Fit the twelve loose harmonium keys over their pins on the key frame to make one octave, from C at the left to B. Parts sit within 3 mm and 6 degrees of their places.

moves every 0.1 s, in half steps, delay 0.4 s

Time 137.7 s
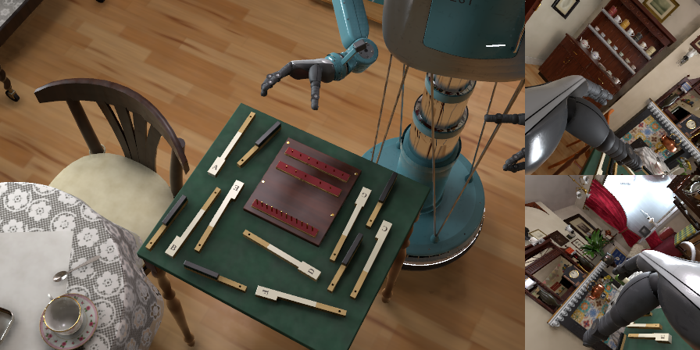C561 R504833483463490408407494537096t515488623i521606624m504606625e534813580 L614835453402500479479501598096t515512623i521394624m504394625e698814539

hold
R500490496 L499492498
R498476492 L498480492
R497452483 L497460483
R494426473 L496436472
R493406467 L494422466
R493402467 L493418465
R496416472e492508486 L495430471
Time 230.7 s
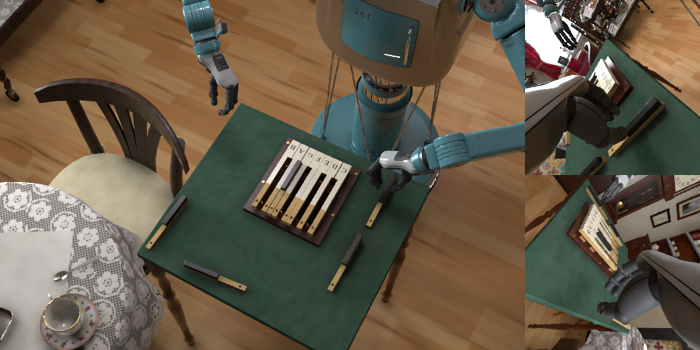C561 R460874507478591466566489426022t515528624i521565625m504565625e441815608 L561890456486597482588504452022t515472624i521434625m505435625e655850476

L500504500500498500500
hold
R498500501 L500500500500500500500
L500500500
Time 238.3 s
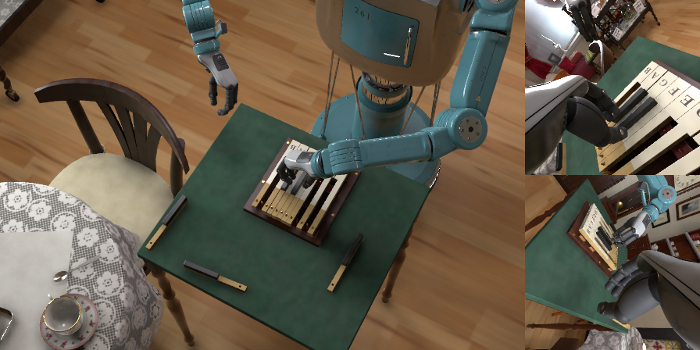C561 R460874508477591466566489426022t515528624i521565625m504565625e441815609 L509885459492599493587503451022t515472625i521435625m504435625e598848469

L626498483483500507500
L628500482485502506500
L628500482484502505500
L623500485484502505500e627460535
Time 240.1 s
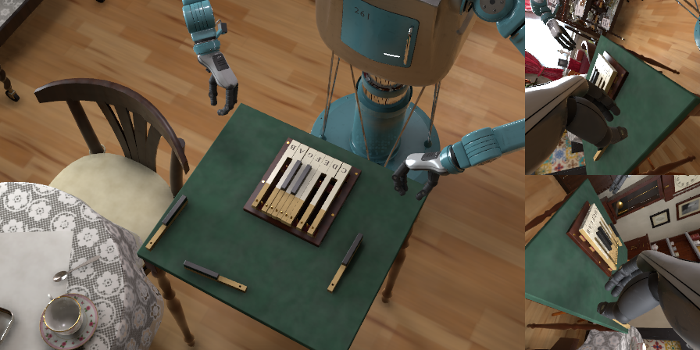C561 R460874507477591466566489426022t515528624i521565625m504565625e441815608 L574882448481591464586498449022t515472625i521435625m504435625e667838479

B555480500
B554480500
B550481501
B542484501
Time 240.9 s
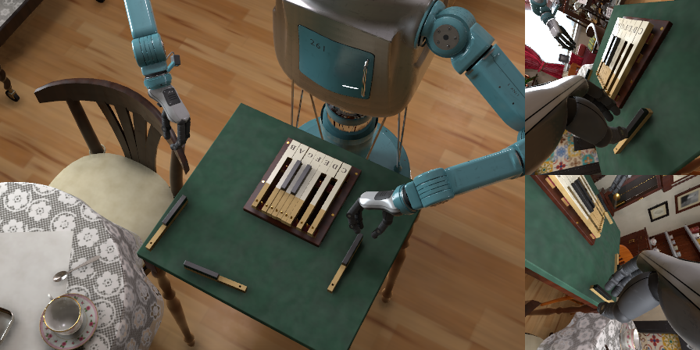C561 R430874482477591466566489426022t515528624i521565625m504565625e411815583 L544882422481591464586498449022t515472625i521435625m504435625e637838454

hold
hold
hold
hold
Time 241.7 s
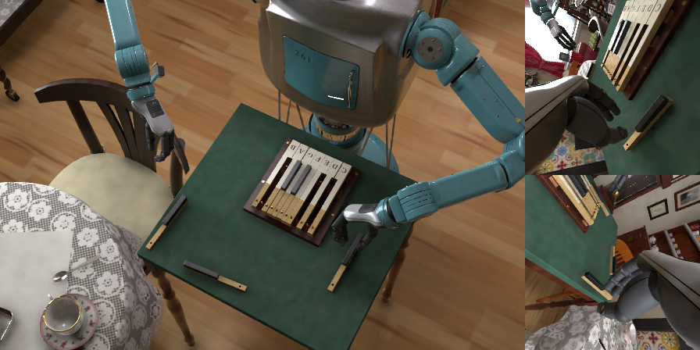C561 R423874475477591466566489426022t515528624i521565625m504565625e404815577 L537882416481591464586498449022t515472625i521435625m504435625e630838448

L491546489537500481500
L491550489536500479500
L491550489531500482500
L494538494519500489500
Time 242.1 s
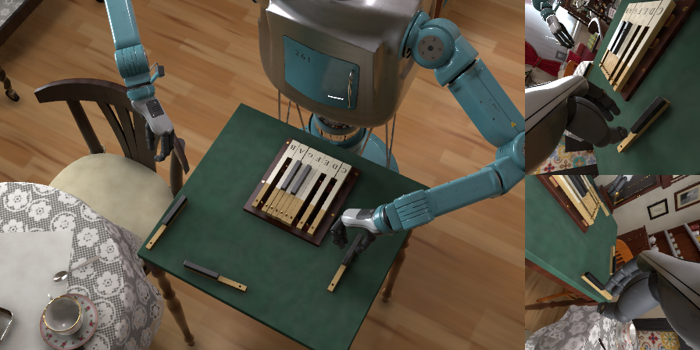C561 R423874475477591466566489426022t515528624i521565625m504565625e404815576 L537885416486596474586499449022t515472625i521435625m504435625e627840446

L499524498509500495500
hold
L500504500
hold
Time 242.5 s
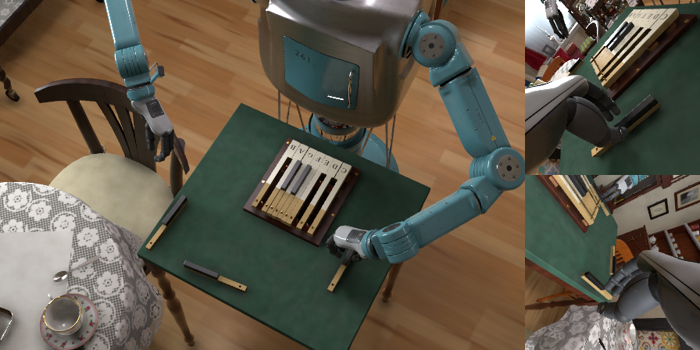C561 R423874475477591466566489426022t515528624i521565625m504565625e404815576 L535895414499600498586500449022t515472625i521435625m504435625e614847441

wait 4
L501500502
hold
hold
hold
Lt500492500i500509500m500508500
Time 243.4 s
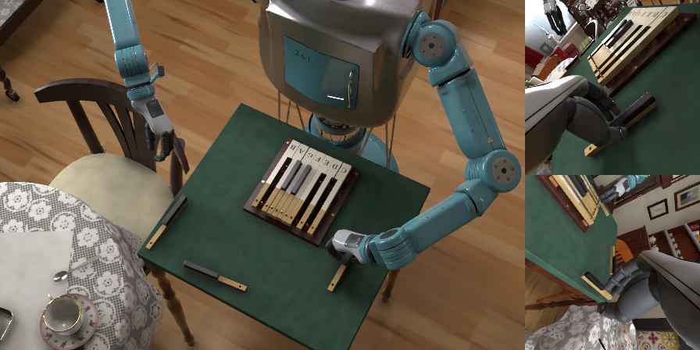C561 R423874475477591466566489426022t515528624i521565625m504565625e404815576 L536897414500600500586500449022t515472625i521435625m504435625e611848441

hold
Lt500493500i500507500
Lt500496500
Lt500494499i500503500m501503500
Lt501492498i500505500m501505499
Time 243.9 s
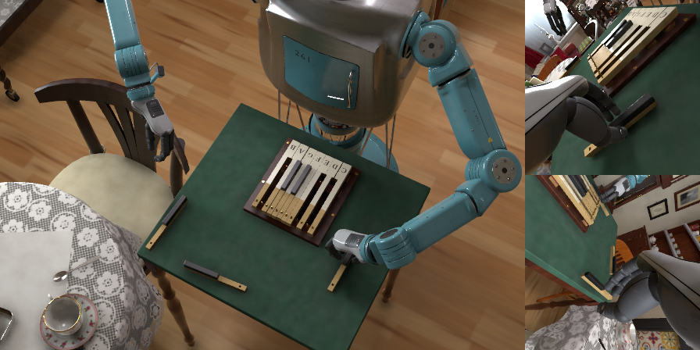C561 R423874475477591466566489426022t515528624i521565625m504565625e404815576 L536897415500600500586500449019t515471625i521436625m504436625e612848441

Lt501490497i499506499m501506498
Lt501488496i499507498m500507497
Lt501487495i499507497m500507496
Lt501485494i500504497m499508495
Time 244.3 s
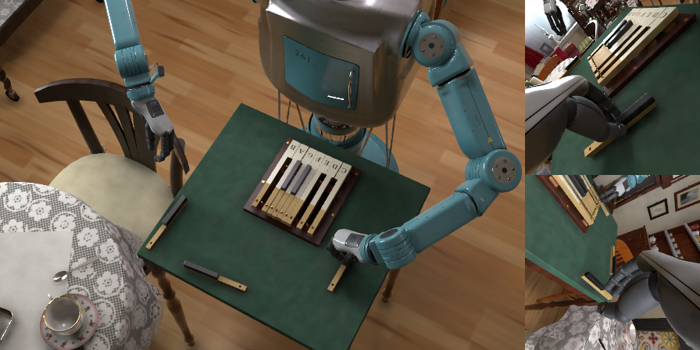C561 R423874475477591466566489426022t515528624i521565625m504565625e404815576 L536897415500600500586500449009t515466625i521442626m504441626e612848441

hold
hold
hold
L500480500
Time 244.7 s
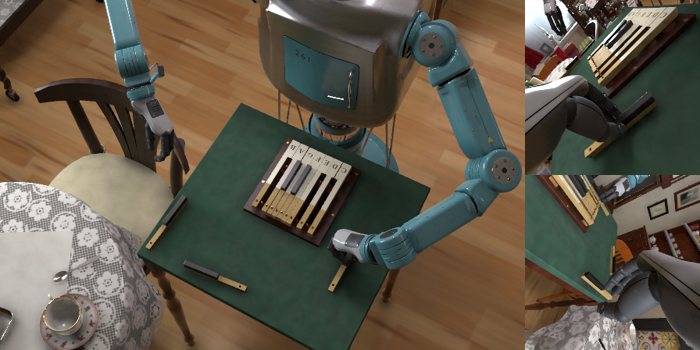C561 R423874475477591466566489426022t515528624i521565625m504565625e404815576 L536897415500600500586500449008t515465625i521443626m504443626e612848441

L498458501
L494432510
L488420523500502500500
L475436549
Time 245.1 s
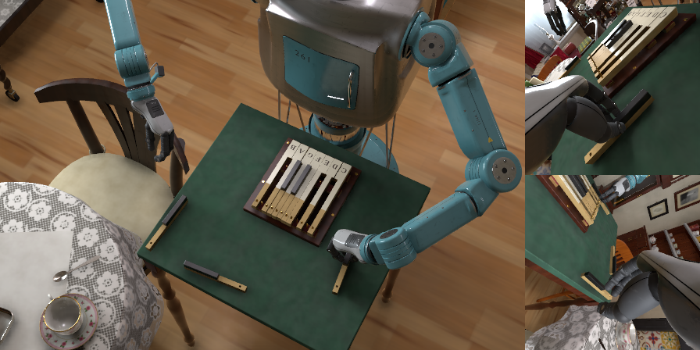C561 R423874475477591466566489426022t515528624i521565625m504565625e404815576 L536897415500600500586500449007t516464624i521441625m503443625e612848441

L461466576501504502500
L449488596503506501500
L444498604503508501500
L444502604503508501500e470518496
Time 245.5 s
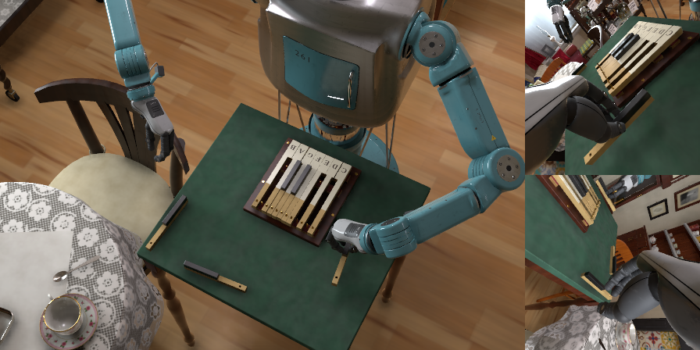C561 R423874475477591466566489426022t515528624i521565625m504565625e404815576 L535885417500600500586500449007t516464624i521441625m503443625e613844439

L448504597502506503500
L459508577502504503500
L472514555503504501500
L485512530
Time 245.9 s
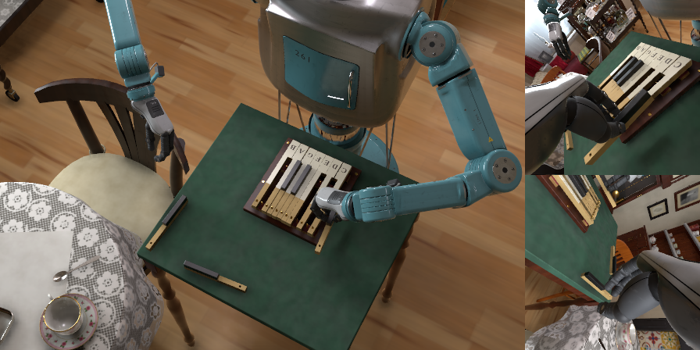C561 R423874475477591466566489426022t515528624i521565625m504565625e404815576 L525881435500600500584500445007t516464624i521441625m503443625e610846439

L494510510
hold
hold
hold
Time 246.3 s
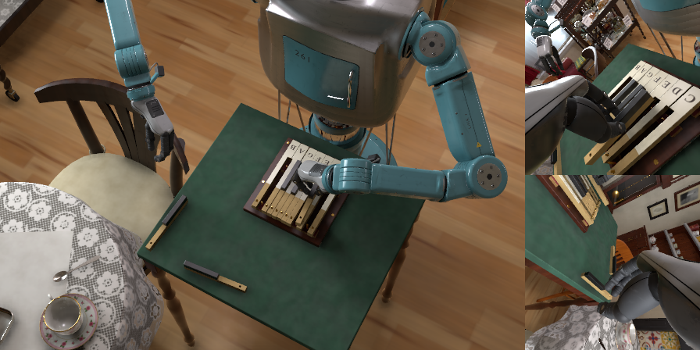C561 R423874475477591466566489426022t515528624i521565625m504565625e404815576 L516882452499600502582502442007t516464624i521440625m503443625e604850439

hold
L500504500500506500500
L500508500502510499500
L499510498
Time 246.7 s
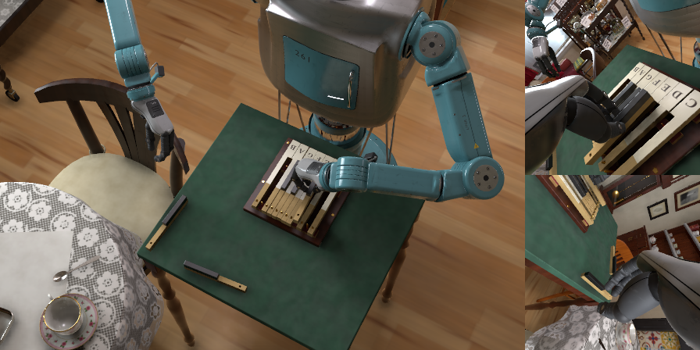C561 R423874475477591466566489426022t515528624i521565625m504565625e404815576 L516884454499600502581502442007t516464624i521440625m503443625e603851439

L499510498502502499500
L500510500503500498500
L500510500
L499510498502500499500
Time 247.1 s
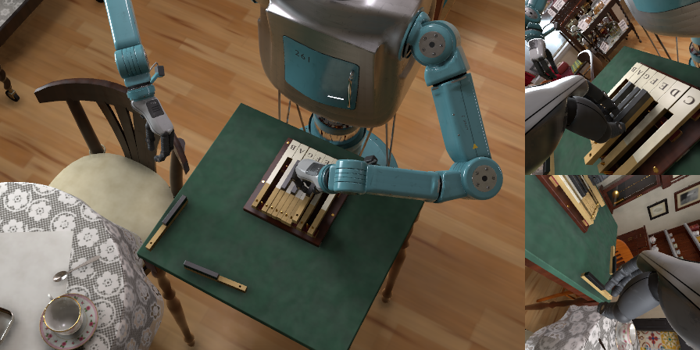C561 R423874475477591466566489426022t515528624i521565625m504565625e404815576 L516885453499600503579502439007t516464624i521440625m503443625e602851439

L499510498502500499500
L500510500
L500510500498500501500
L501510502497500502500
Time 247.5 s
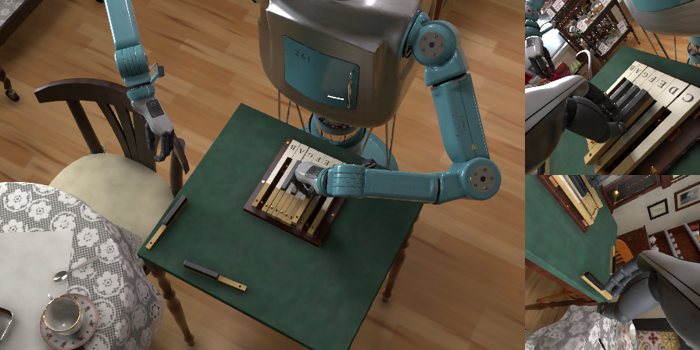C561 R423874475477591466566489426022t515528624i521565625m504565625e404815576 L516887453500600504579502438007t516464624i521440625m503443625e602852439

L501510502497500502500
L501510502497500502500
L500510500
hold
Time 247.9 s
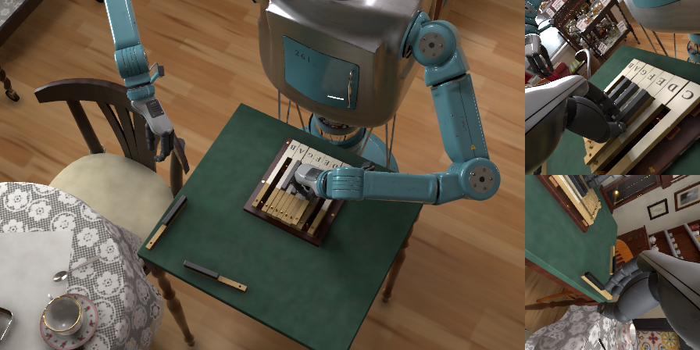C561 R423874475477591466566489426022t515528624i521565625m504565625e404815576 L515889453500600504579502438007t516464624i521440625m503443625e602853440

L500502500
hold
hold
Lt499507500i500493500m499492500
